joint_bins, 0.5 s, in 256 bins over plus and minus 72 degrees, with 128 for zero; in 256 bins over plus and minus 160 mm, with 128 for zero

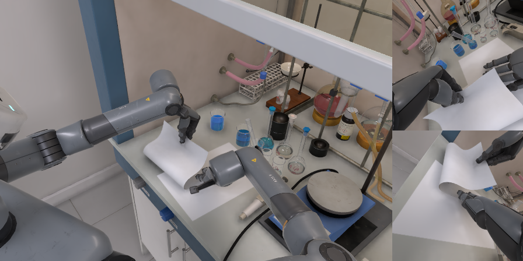R joints 52 54 -61 92 -121 52 -173, 578 -104 0, 4 -20 -98, 76 65 -9, 28, tips 58 103 74, 33 142 96, 6 153 101, -22 144 97. L joints 54 24 -39 81 43 -86 28, 664 59 97, -23 7 -97, -92 31 24, 0, tips 16 -39 125, 24 -53 126, 6 -50 126, -13 -48 120. Torso joints 709. Camera -49 -346 799, 69 35 -63, 46 -89 1

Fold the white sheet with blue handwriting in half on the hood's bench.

128 133 129 134 128 130 133 72 128 128 128 128 128 128 128 128 128 128 128 128 129 127 129 124 130 130 126 0 128 128 128 128 128 128 128 128 128 128 128 128 128
